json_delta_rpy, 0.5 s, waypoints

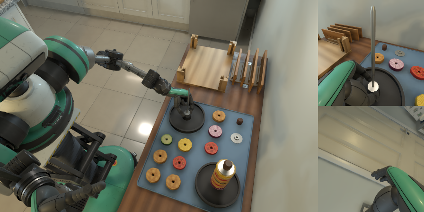R 505 -250 460, 93 32 17, 34 -93 -11, 96, tips 15 -12 123, 21 106 124, 4 106 125, -13 107 122, -28 104 102. L 533 274 47, 40 -40 -82, -71 -71 0, 11, tips 16 -29 124, 15 -64 125, 7 -45 63, -10 -43 56, -22 -42 51. Base. Camera 641 -253 855, -24 53 -82, 94 34 -6

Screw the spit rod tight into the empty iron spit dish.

{"right": {"position": {"x": 0.3, "y": -0.2, "z": 0.1}}, "left": {"position": {"x": 2.6, "y": 13.7, "z": -2.5}, "rotation": {"roll": -0.5, "pitch": 0.3, "yaw": 0.5}, "grip": 0.00, "thumb": {"thumb_x": -0.3, "thumb_y": -1.9, "thumb_z": -0.5}, "index": {"index_x": 0.6, "index_y": 2.0, "index_z": -0.7}, "middle": {"middle_x": 0.0, "middle_y": 0.7, "middle_z": -0.2}, "ring": {"ring_x": 0.3, "ring_y": 0.2, "ring_z": 0.0}, "little": {"little_x": 0.4, "little_y": 0.0, "little_z": 0.1}}, "base": {"forward": -0.2, "left": -0.2, "turn_left": 0.0}}
